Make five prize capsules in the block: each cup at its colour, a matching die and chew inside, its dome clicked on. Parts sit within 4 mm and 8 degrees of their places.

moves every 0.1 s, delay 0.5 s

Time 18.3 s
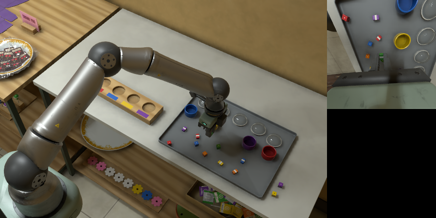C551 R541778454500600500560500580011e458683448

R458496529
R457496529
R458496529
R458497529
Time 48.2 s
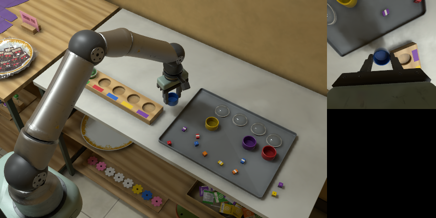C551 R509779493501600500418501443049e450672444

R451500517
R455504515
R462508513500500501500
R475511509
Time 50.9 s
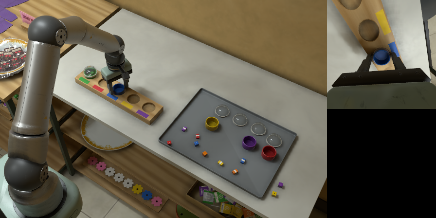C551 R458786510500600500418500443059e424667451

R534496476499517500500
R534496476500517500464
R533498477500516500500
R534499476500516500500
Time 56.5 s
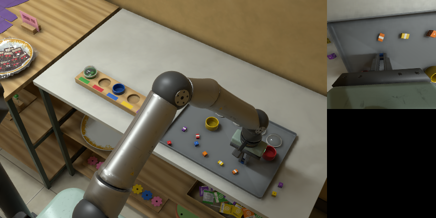C551 R575793430500600500417500556011e508677409

R487486509500495500500
R474487518500492500500
R464489525500488500500
R458491528500485500500
R455493531500483500500e471489506
R455493531500483500500
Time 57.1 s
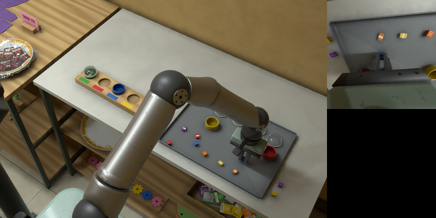C551 R573789432500600500415500553011e505674409

R455494531500484500500
R456495530500484500500
R455496531500484501500
R456495531500484501500
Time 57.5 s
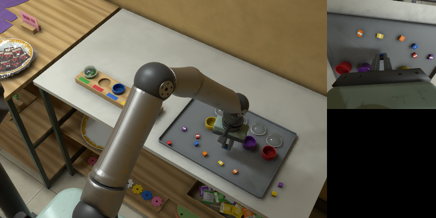C551 R557785442500600500407500537011e497669409

R456495531500483500500
R455496531500483500500
R455497531500484500500e478501508
R455497530500484500500
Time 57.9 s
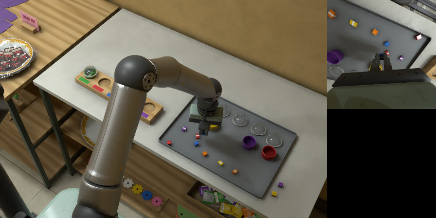C551 R535782457500600500400500509011e483665412

R455497531500484500500
R456497531500484500500
R455497531500483500500
R455498531500483500500
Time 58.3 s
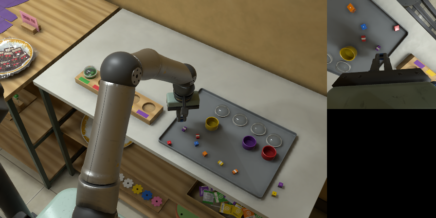C551 R515780471500600500401500484011e474664414

R455499531501484501500
R455499531501484501500
R455499530500484500500e481515514
R456500530500483500500
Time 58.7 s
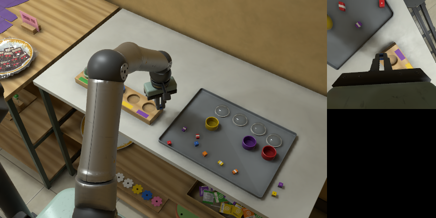C551 R498779483500600500407500463011e468666417

R459502528500484500500
R466503524500485500500
R474504518501486500500
R484505511501489500500
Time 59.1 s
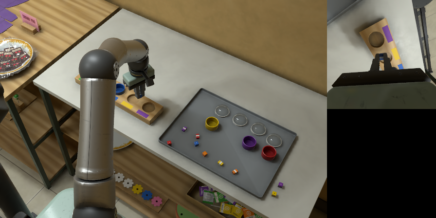C551 R478778497500600500420500440011e462670421

R492504505
hold
R500500500500500500500
hold
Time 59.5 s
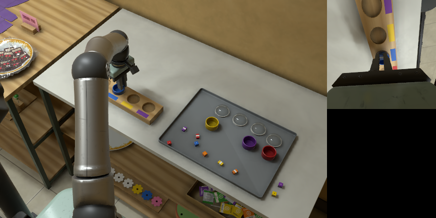C551 R461779508500600500436500423011e455678428

R500501500
R501507500
R501514500
R500517500
R500516500500499500500
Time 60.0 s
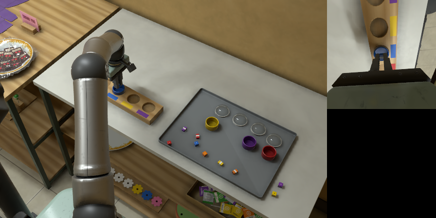C551 R458780510500600500442500418011e454680429

R500511500
R500506500500500500510
R500501499500500500503
hold
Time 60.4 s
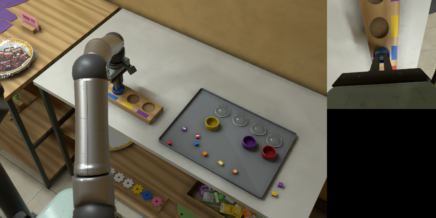C551 R458784510500600500442500418011e454682430

R499500499
R499500499
R499500499
hold
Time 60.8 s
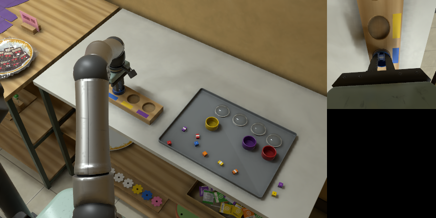C551 R458788510500600500443500418014e454684432

hold
R500499500
R500495500
R500490501
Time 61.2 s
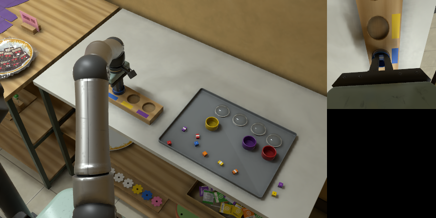C551 R458789509500600500443500418014e454684432

R500484501
R502481499500501500500
R512483490500503500500
R523487481500504500500
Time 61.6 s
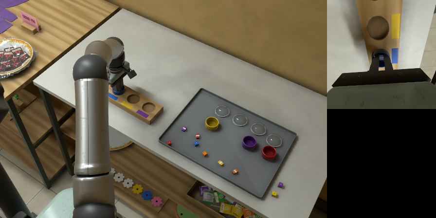C551 R458788510500600500443500418014e454683431

R533492473500506500500e510479484
R538495469500508500500
R539496467500509500500
R540497466499509500511
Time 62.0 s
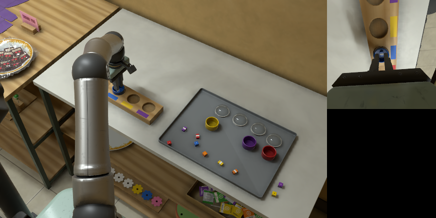C551 R459781509500600500442500419014e455681430

R540499466499509500500
R540500467500508500500
R540500467500508500500
R539500467500509500500
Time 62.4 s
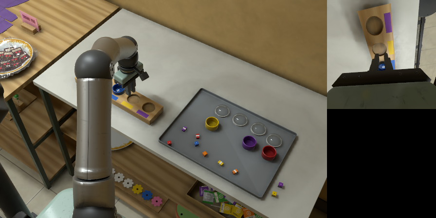C551 R476778495500600501433501426014e461669421

R539501467499509500500e513492488
R540501467499508500500e513494489
R540502467500508500500e515494489
R540503467500509500500
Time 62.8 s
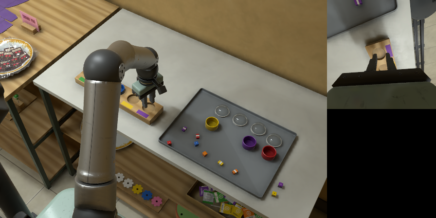C551 R491777482500600501425500434025e467664415

R539504467500509500500
R539505468500509500500
R536505470500508500500
R530506474499508500500
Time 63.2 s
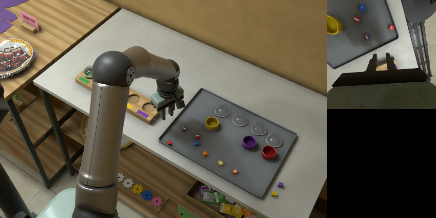C551 R511778466500600500416500446025e475660408

R522507482499507500500
R514508489500505499500
R507505495500503499500
hold
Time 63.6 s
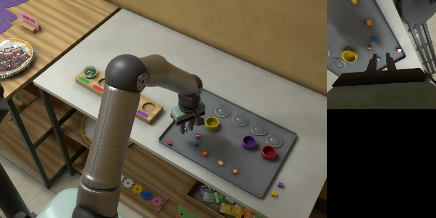C551 R528780452500600501409500458025e483659404

R500500500
hold
R500501500
R500507500500499500500
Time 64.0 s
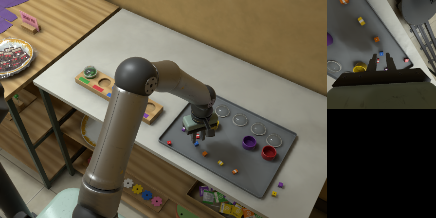C551 R535783446500600500406500465025e487660404

R500513500500497500500
R500516500
R500515500
R500511500
R500506500
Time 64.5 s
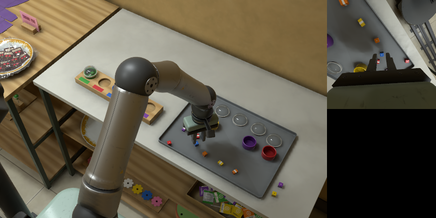C551 R535783446500600500406500465025e487660404

R500502500
R500501500
R500500500500500500482
R500500500
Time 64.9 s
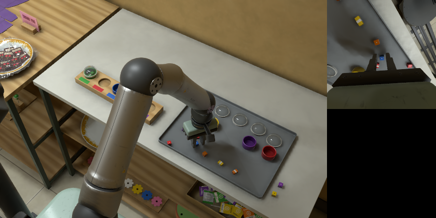C551 R535790446500600500407500463025e490663407

hold
hold
hold
hold
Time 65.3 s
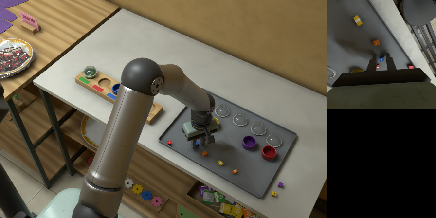C551 R535791446500600500407500463025e490664407

R500494500500500500504
R498488502500501500500
R488485509500504500500
R478486519500507500500e478495504
R468488527500510500500e473497508
R463489531500513500500e472499509
R461491533500514500500e473501510
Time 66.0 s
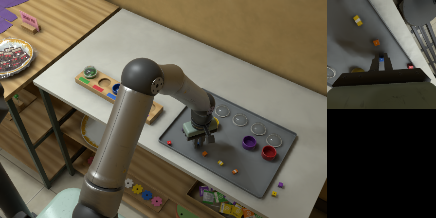C551 R535790446500600500407500463013e490663407

R460492533500514501500e474503511
R460494533500514501500
R461494533500513500500
R461495533500513500500
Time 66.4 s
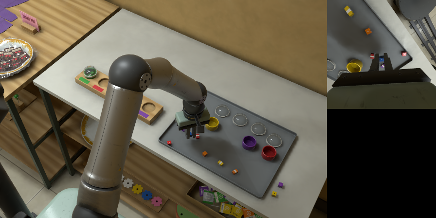C551 R526784453500600500404500473013e481661408

R461495534500514500500
R460495534500514500500
R460496533500514500500
R460497533501514500500
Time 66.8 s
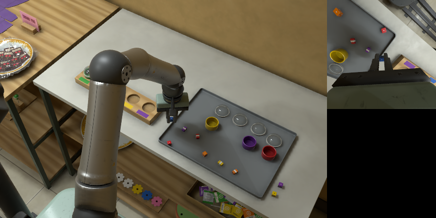C551 R506780470500600500400500497013e467663413

R460498534501514500500e475516513
R460498534500514500500e475519514
R461499533500514500500e478520514
R464501530501514500500e481520513
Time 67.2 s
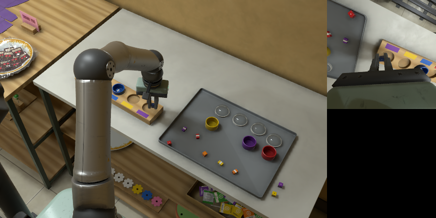C551 R491778483500600499401500515013e459666417

R469503526501513500500e484520512
R478505519500511500500
R486506512500509501500
R494503505
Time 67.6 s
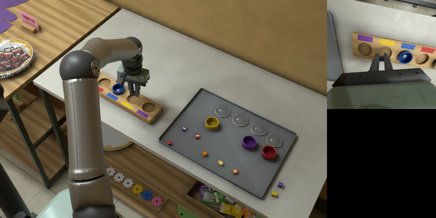C551 R471776499500600500408500539013e446675425

hold
R500500500
hold
hold
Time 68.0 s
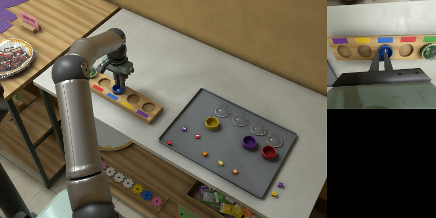C551 R460778509501600500416501554013e441682428

hold
R501509501500501499500
R501518502
R501518502
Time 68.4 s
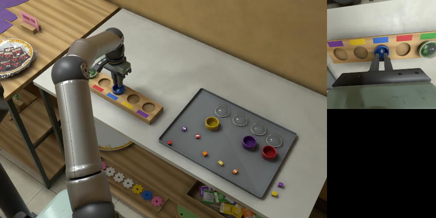C551 R458779510499600500418500557013e441683429

R500512500
R498507497
R497505496
R499502498
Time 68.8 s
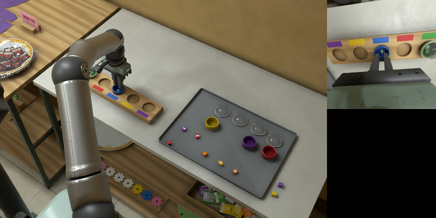C551 R458781510500600500418500558013e441684430

R501500501500500500510
R501500502500500500503
hold
hold
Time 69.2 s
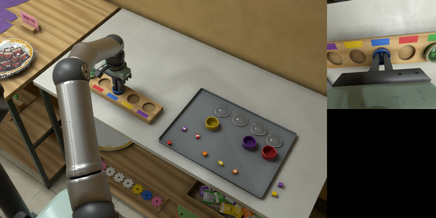C551 R458786510500600500418500558013e440686431

hold
hold
R500496500
R500492500
